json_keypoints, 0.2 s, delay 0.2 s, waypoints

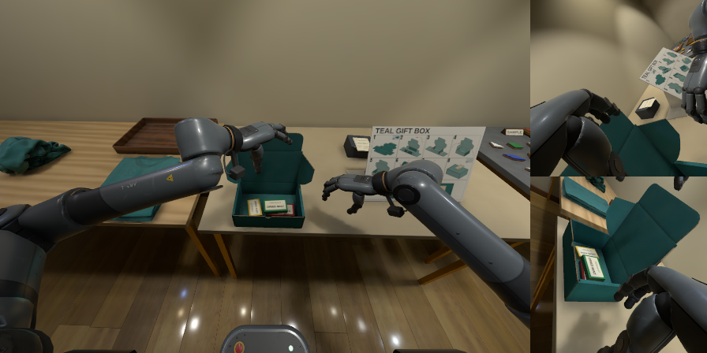R 474 -237 917, 6 9 -99, 64 76 11, 66, tips 17 6 123, 27 88 125, 6 88 124, -16 89 121. L 527 -21 1072, 34 -34 -88, -57 67 -48, 96, tips 17 13 122, 29 -106 123, 6 -107 124, -18 -107 121. Base. Head 0 45. Camera 132 -1 1380, 71 0 -71, 0 -100 0
{"right": {"points": [466.5, -247.6, 1036.0, 446.5, -270.0, 912.1, 501.4, -204.4, 921.3], "thumb": [17.2, 5.6, 123.2], "index": [27.3, 88.1, 124.6], "middle": [5.6, 88.2, 124.3], "ring": [-16.3, 88.5, 120.9]}, "left": {"points": [485.9, 19.2, 1177.7, 493.9, 17.8, 1044.6, 559.7, -60.1, 1100.0], "thumb": [16.8, 12.8, 121.8], "index": [29.1, -106.0, 123.4], "middle": [5.6, -106.7, 124.2], "ring": [-18.0, -107.2, 121.4]}, "base": [0.0, 0.0, 0.000], "head": [-0.001, 0.786]}

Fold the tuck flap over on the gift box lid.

{"right": {"points": [462.5, -318.5, 1054.0, 462.9, -316.6, 926.5, 504.9, -247.8, 956.8], "thumb": [17.3, 5.5, 123.2], "index": [27.6, 88.2, 124.6], "middle": [5.6, 88.3, 124.3], "ring": [-16.7, 88.3, 120.9]}, "left": {"points": [472.1, 14.9, 1163.4, 499.8, 8.4, 1033.3, 573.8, -46.8, 1103.4], "thumb": [16.9, 12.5, 121.3], "index": [28.9, -105.8, 122.9], "middle": [5.6, -106.9, 124.2], "ring": [-17.8, -107.2, 121.5]}, "base": [-0.4, 0.0, 0.000]}
